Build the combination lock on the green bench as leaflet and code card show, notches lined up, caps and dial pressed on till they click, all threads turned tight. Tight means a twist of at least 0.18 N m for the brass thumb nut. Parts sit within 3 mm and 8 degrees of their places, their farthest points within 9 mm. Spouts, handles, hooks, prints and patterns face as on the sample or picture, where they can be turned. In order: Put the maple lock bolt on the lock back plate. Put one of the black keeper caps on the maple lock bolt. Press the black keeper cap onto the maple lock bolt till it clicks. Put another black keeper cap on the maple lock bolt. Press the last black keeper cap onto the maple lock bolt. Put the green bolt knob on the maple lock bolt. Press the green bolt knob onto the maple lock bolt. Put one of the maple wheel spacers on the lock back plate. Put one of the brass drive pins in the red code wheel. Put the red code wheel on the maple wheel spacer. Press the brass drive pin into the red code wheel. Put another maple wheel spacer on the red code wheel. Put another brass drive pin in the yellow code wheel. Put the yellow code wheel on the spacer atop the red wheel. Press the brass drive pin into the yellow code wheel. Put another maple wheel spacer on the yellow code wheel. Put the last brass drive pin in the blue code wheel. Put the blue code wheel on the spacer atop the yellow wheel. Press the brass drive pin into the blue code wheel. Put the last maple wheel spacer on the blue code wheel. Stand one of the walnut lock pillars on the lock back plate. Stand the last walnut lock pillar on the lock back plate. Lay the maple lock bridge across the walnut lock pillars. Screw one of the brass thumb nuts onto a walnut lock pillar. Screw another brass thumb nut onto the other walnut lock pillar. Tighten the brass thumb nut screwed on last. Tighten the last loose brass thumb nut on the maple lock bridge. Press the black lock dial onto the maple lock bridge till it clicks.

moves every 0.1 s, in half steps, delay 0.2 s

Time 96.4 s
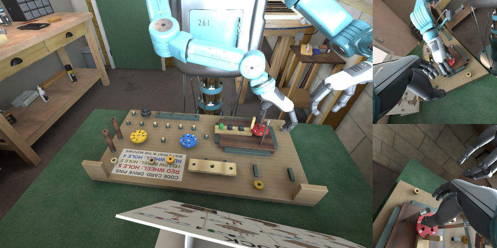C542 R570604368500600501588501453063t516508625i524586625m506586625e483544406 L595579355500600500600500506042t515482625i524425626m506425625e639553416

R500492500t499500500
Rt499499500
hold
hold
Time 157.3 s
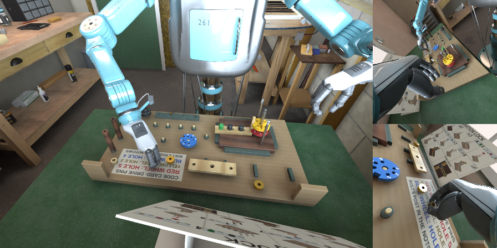C542 R470616341503600495552494415009t516538622i524562624m505561624e423546424 L595579354500600500600500506028t515475625i524432626m506432625e638554416

R513472504
R528464509
R550462515e498484492
R571460520
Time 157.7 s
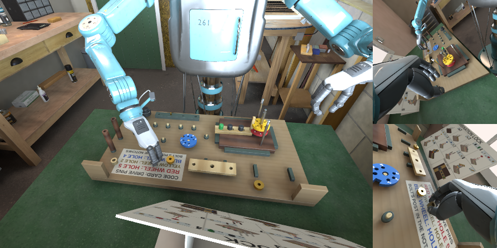C542 R472612342503600495552494415009t517538622i525562625m507561624e422545424 L595579354500600500600500506028t515475625i524432626m506432625e638554416

R586460524
R593462526
R595462528
R596464530
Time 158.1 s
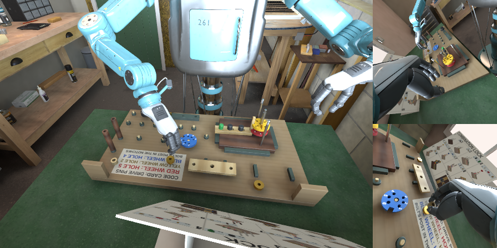C542 R487604346503600495552494415009t517538622i525561625m507561624e424543422 L595579354500600500600500506028t515475625i524432626m506432625e638554416

R598464530
R600466529e551500467
R600466529e557498466
R600468529e563500467
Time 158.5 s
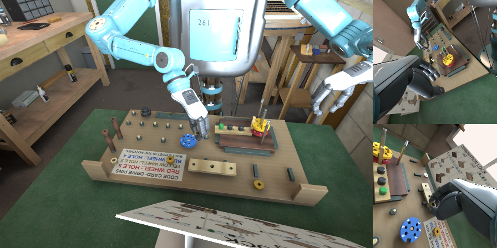C542 R508596353503600495552494415009t517538622i525561625m507561624e431545416 L595579354500600500600500506028t515475625i524432626m506432625e638554416

R598470530e567500470
R598472530e574498473
R600472529e579496476
R598474530e581496478
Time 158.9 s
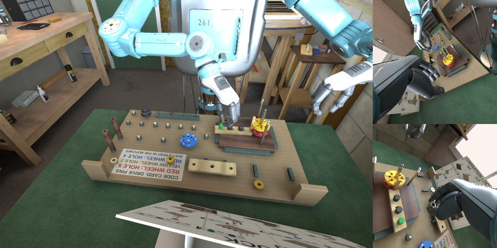C542 R527590358503600495552494415009t517538622i525561625m507561624e444544409 L595579354501600500600499506028t515475625i524432626m506432625e638554416

R593476528e580494482
R584480524e575494489
R571484520e563482489
R554492516e547474491
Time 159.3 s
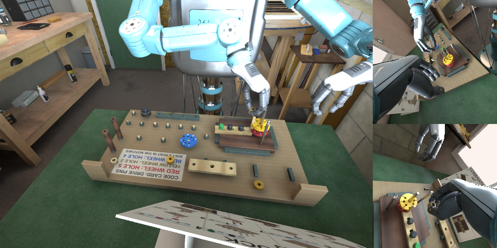C542 R550584365503600495552494415009t517538622i525561625m507561624e462543405 L595579354500600500600500506028t515475625i524432626m506432625e638554416

R539500511e533482493
R520504506e518496498
R507506503e504502501
R500506500
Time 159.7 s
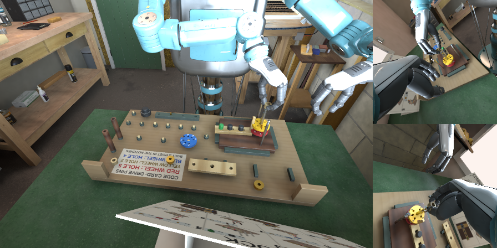C542 R560583368503600495552494415009t517538622i525561625m507561624e473539403 L595579354500600500600500506028t515475625i524432626m506432625e638554416

hold
L500502500
hold
hold
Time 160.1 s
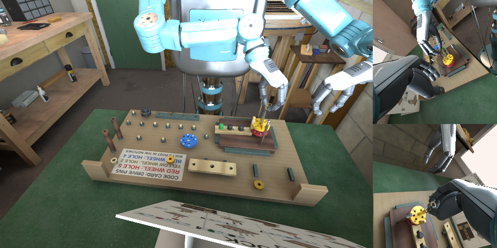C542 R561584368503600495552494415009t517538622i525561625m507561624e473540403 L595579354500600500600500506028t515475625i524432626m506432625e638554416

hold
R496504503494500501500
R493508507489500504500
R495506505491500504500
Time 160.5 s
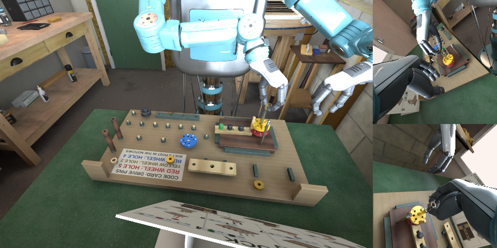C542 R560584368503600494552494415009t517537622i525561625m507561624e473540403 L595579354500600500600500506028t515475625i524432626m506432625e638554416

R498502502i496486494
R502506502493500507500
R505510503491500516500
R507512503491500516500
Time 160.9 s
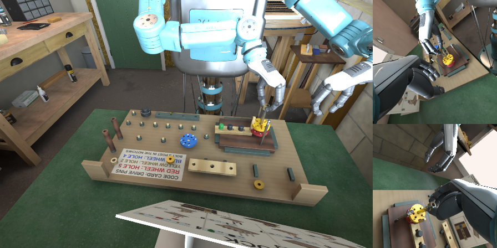C542 R560585369501599489552490415009t517537622i525561624m507561624e473541403 L595579354500600500600500506028t515475625i524432626m506432625e638554416

R505514503493500514500
R502512502495500507500
R500508500
R498504498502500498500
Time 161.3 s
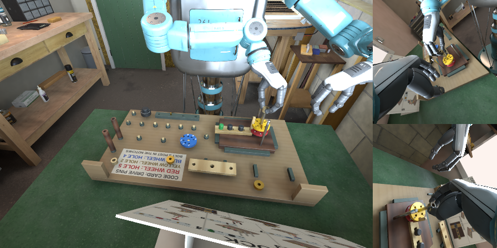C542 R560588369490598482554491416009t516537623i524561624m507561624e478540403 L595579354500600500600500506028t515475625i524432626m506432625e638554416

R495502497505500493500
R493502497507500486500
R493506497509500484500
R496514499508500488500
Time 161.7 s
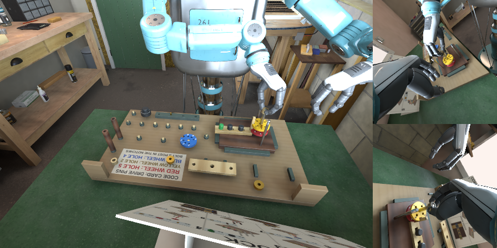C542 R560589369493599484553490416009t517537623i524561624m507561624e477541404 L595579354500600500600500506028t515475625i524432626m506432625e638554416

R498522498505500493500
R498530500
R498536500
R498532500
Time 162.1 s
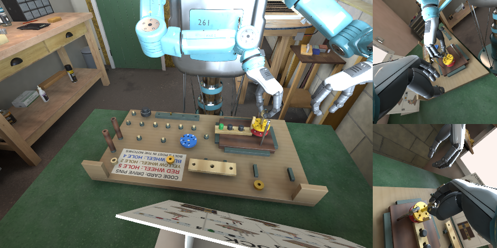C542 R560592368501599489553490416009t517537623i524561624m507561624e473544405 L595579354500600500600500506028t515475625i524432626m506432625e638554416

R498524500502500500500e500506502
R500512500
hold
R498502500
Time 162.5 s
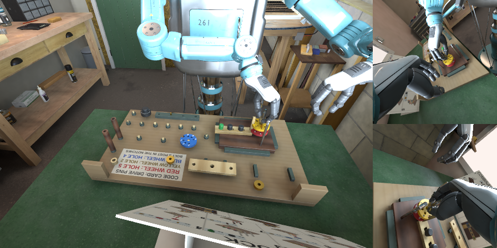C542 R560598369501599489553490416009t517537623i524561624m507561624e473547406 L595580354500600500600500506028t515475625i524432626m506432625e638554416

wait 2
Rt500511496i498493498m500493497
Rt500499500i500499500m500499500
Ri500501500m500501500
Rt500499500i500501500m500502500
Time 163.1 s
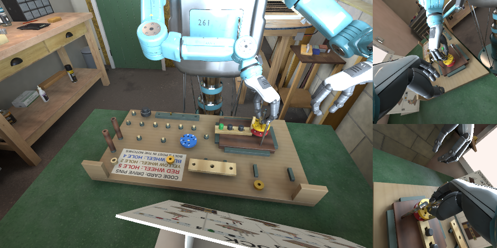C542 R560598369501599489553490416009t517537623i524561624m507561624e473547406 L595579354500600500600500506028t515475625i524432626m506432625e638554416

R500502500t500498500i500502500m500502500
Rt500497500i500502500m500503500
Rt500496500i500503500m500504500
Rt500498500i499503499
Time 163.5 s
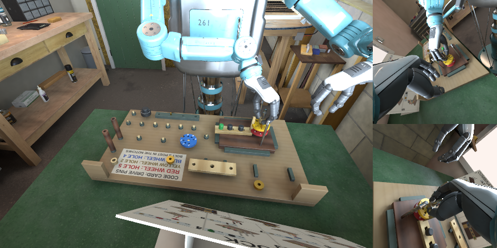C542 R559598369501599489553491415014t517535623i525564625m506564625e473547406 L595579354500600500600500506028t515475625i524432626m506432625e638554416

Ri500501500
Rt500498500i500498500m500499500
R500492500t499496501i500499501m500499500
R500480500t499495501i499501500
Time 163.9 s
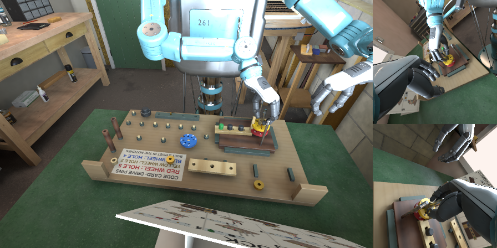C542 R559598369501599489553491415021t517532623i524567624m506568625e473547406 L595579354500600500600500506028t515475625i524432626m506432625e638554416

R500468500t499496501i499502500m500501500
R500458500m500501501
R500454500
R498458500
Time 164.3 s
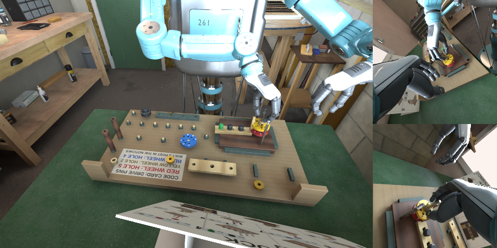C542 R560595369501599489553490416024t516528624i524566625m506567625e473545405 L595579354500600500600500506028t515475625i524432626m506432625e638554416

R498472500
R500486498
hold
hold
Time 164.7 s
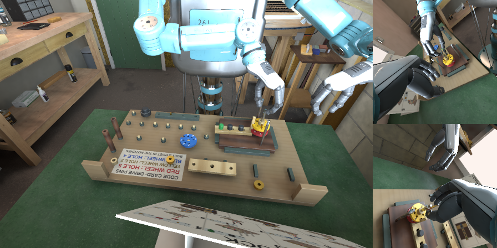C542 R559586369501599489553490415026t516527624i523567625m506568625e472542404 L595579354500600500600500506028t515475625i524432626m506432625e638554416

hold
Rt499498501i500502501m500499499
Rt499490502i499512503m499492494
Rt499477502i496525502m499481478
Rt500468499i495531499m499479463
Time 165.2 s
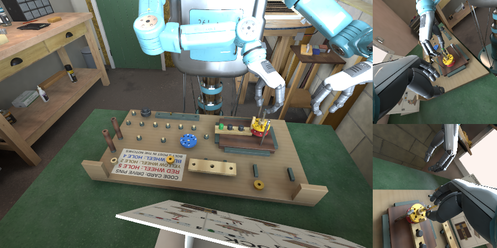C542 R559586368501599489553490416027t515526624i523568625m506568625e473541404 L595579354500600500600500506028t515475625i524432626m506432625e638554416

Rt501471497i493526496m499487460
Rm500493474
Ri498506498m501500488
Ri499502499m501499494
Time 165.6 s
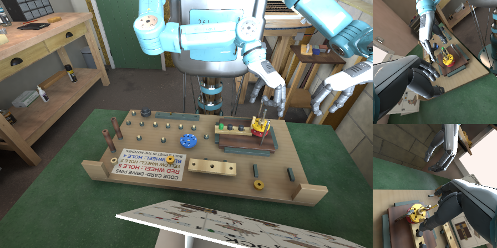C542 R559586368501599489553490416065t515493624i518602625m505545584e473541404 L595579354500600500600500506028t515475625i524432626m506432625e638554416

hold
hold
hold
R487498505498504500500t500507502i500491502e489494498
R472498512498506502500t500513501i500485502
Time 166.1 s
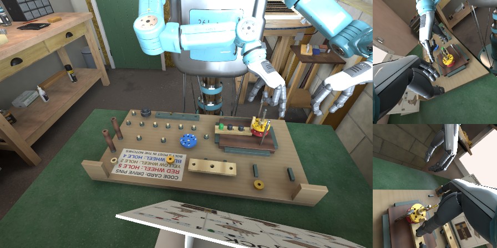C542 R559586368501599489553490416071t515488623i516605624m506544575e473542404 L595579354500600500600500506028t515475625i524432626m506432625e638554416

R453504518499508504500t500515500i500483496
R439510522497512507500t499512497i499487492
R426516527497516507500t500509491i500489484
R414520531497518507500t501512483i501489486e441510510
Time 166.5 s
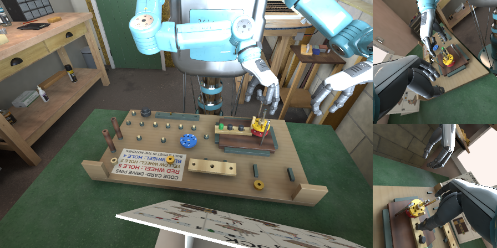C542 R555585370500599488550490414057t516497625i516594625m506544575e468541404 L595579354500600500600500506028t515475625i524432626m506432625e638554416

R407522533498518509500i502490491
R405524533498520511500t500511490i501490497
R405528535498520511500t500511497i501489500
R405530535498520511500t501511499i501490500e442512524
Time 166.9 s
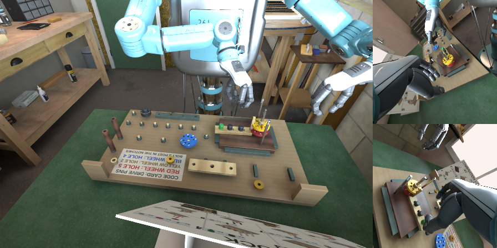C542 R539589376494599486540490409033t517513613i516577609m506544575e456544406 L595580354500600500600500506028t515475625i524432626m506432625e638554416

R407530535498518511500t501510500i501495500e442508526
R407532533498518511500i501496500e443510530
R407534533498520511500t500504500i500498500e443512534
R407534533500520510500t499496499i500497499e444510538
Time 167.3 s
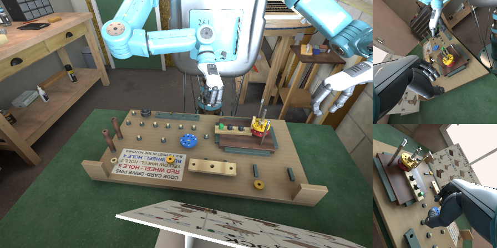C542 R518595384485598486528491404015t517525607i518565608m506544575e443547411 L595579354500600500600500506028t515475625i524432626m506432625e638554416

R411536532500518510500t500502497i501492496m500500497e447508541
R414538531500518508500t501502500i500500499m500500499e449506541
R426538527500516508500t501504499i501497499
R437534523499512506500t501508497i501495498m500500498
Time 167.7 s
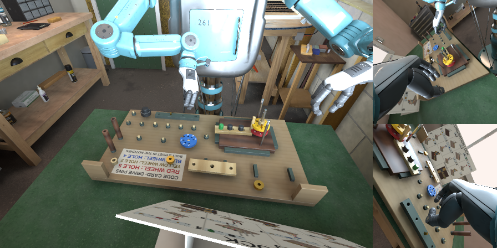C542 R495603392476596488513491401009t517528606i518561607m506544574e431549420 L595579354500600500600500506028t515475625i524432626m506432625e638554416

R456532517501508506500t500500501i499503501m500500501
R471530510501506504500
R487522505t500496502
R496512501
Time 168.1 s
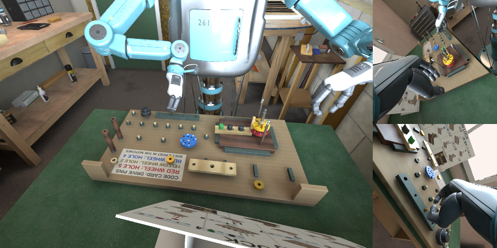C542 R482610397470595490505491400000t518535604i519557605m506544572e423551427 L595579354500600500600500506028t515475625i524432626m506432625e638554416

Ri500500501
R502502500
hold
hold
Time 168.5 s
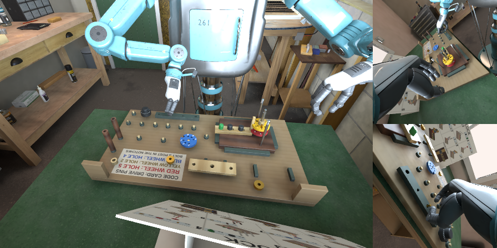C542 R480613397469595491503491400007t518531606i518563607m506544574e422552429 L595579354500600500600500506028t515475625i524432626m506432625e638554416

hold
R500510500
R502518500
R502518502
R500514500
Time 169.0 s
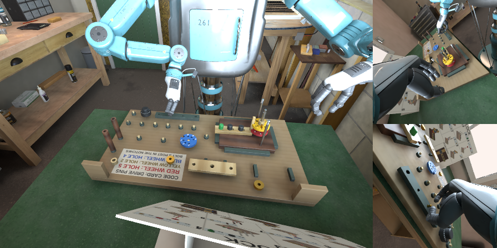C542 R480614397469595491503491400007t518531606i518562608m506544574e423552429 L595579354500600500600500506028t515475625i524432626m506432625e638554416

R500510500
R500504500
Rt500500501
hold
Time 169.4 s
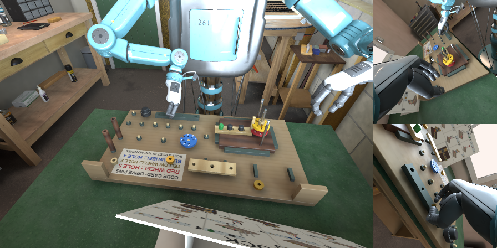C542 R480617397469595491503491400007t518531606i518562608m506544574e423553429 L595579354500600500600500506028t515475625i524432626m506432625e638554416

Rt500502501i500497500
Rt500504501i500495500
Ri501495500
Ri501496500
Rt501502500
hold
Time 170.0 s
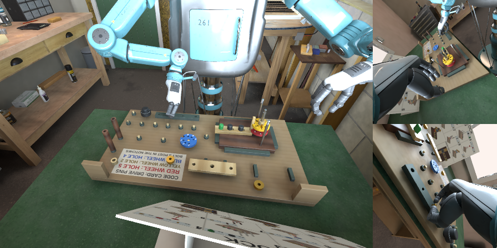C542 R480617397470595491503491400002t517534606i518559608m506544574e423554429 L595579354500600500600500506028t515475625i524432626m506432625e638554416

Rt501502500
Rt501499499i500498499
Rt500500499i500497499m500500497
hold
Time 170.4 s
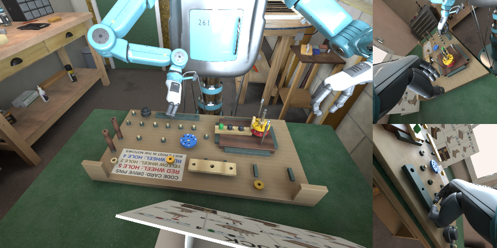C542 R480617397470595491503491400000t517537606i519557608m506544574e423553429 L595579354500600500600500506028t515475625i524432626m506432625e638554416

Rm500500497
Rt500501500i500498500m500500497
Rm500500497
R500496500t500502500m500500497e501494494
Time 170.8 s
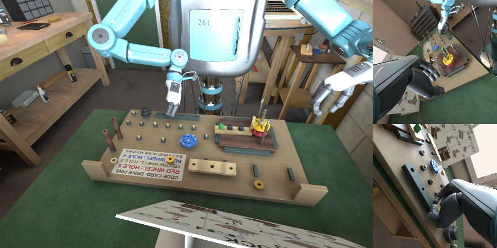C542 R480617397469595491503491400000t517536605i519555607m506544571e423554429 L595579354500600500600500506028t515475625i524432626m506432625e638554416

R500490500i500498499m500500497
R500486500
R500486500i500498499m500500499
R503482495m500500501
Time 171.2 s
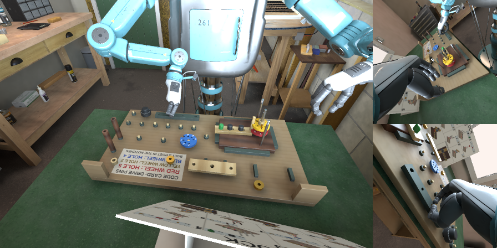C542 R480616397469595491503492400000t517537606i519554608m506544568e423553428 L595579354500600500600500506028t515475625i524432626m506432625e638554416

R507478486
R516476470
R527480452
R542486433i500499500m500500501e541492459
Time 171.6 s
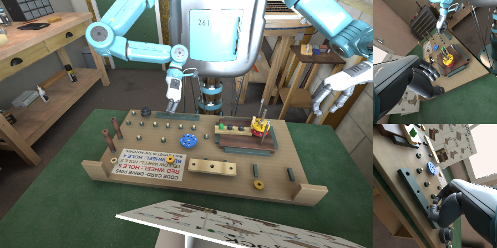C542 R481613397469595491503491400000t517537606i519554607m507544567e423551427 L595579354500600500600500506028t515475625i524432626m506432625e638554416

R549492419e552492455
R554498412e558494456
R554504412t500501500m500500501e562496461
R549508421m500500502e559498468
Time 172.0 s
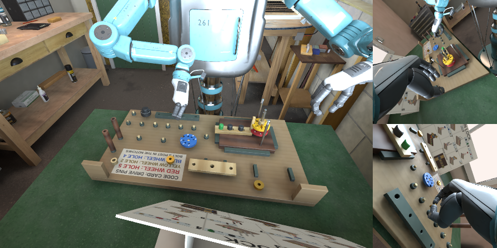C542 R489609383469595491503492400000t517537606i519554608m507544568e431550420 L595579354501600500600499506028t515475625i524432626m506432625e638554416

R540508433
R531510449498500498500i500499500m500500502
R521510463t501500500m500500502
R511510482
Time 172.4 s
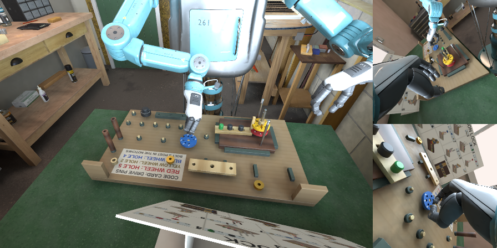C542 R498611368469595492503492400000t517536606i519554608m507543569e444549412 L595579354501600500600499506028t515475625i524432626m506432625e638554416

R503508495
R500506500m500500501
R500504500500500500500
hold
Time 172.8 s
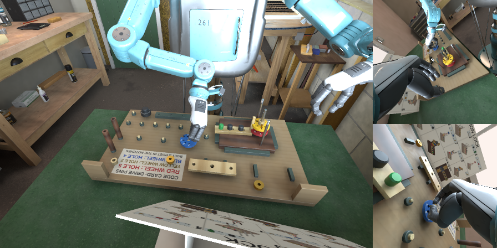C542 R502613361469595491503491400000t518536606i519554608m507543571e448550411 L595579354500600500600500506028t515475625i524432626m506432625e638554416

hold
hold
R500498500498500502500
R502498500497500505500
R502500500497500505500
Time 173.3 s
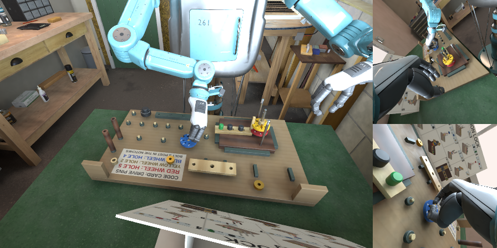C542 R502613361469595491503491400000t518536606i519554608m507543572e448551411 L595579354500600500600500506028t515475625i524432626m506432625e638554416

R502502502m500500501
R500504502
hold
R500504500t499500499
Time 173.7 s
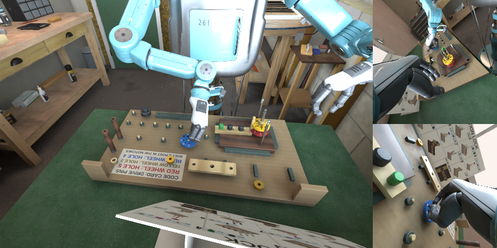C542 R502613361467594489503490401000t518536606i519554608m507543572e449551411 L595579354500600500600500506028t515475625i524432626m506432625e638554416

hold
R500502500
Rt500501500
hold
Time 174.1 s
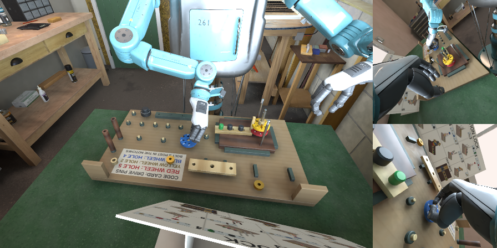C542 R502614361467594489503490401000t517536606i519554608m507543573e449551411 L595579354500600500600500506028t515475625i524432626m506432625e638554416

hold
hold
Rt500499500i500499500
Ri500501500
Rt500498500i500502500
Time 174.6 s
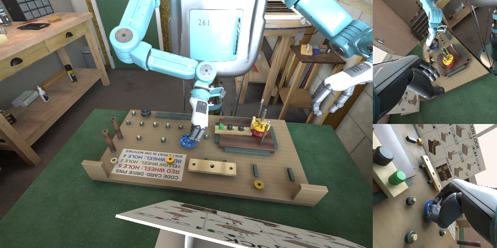C542 R502614361467594489503490401000t517536606i519554608m507543573e449551411 L595579354500600500600500506028t515475625i524432626m506432625e638554416

Rt500497501i500503500
Rt500496500i499504500
Ri499506500m500500501
Rt500499500
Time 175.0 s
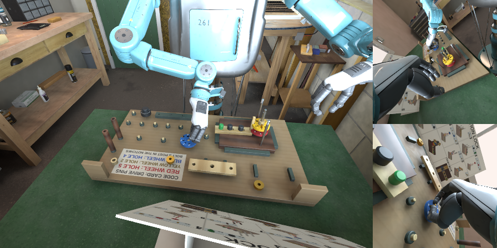C542 R502614361467594489503490401001t517534606i519556608m507543573e449551411 L595579354500600500600500506028t515475625i524432626m506432625e638554416

hold
Rt500501500
R500492500
R500478500
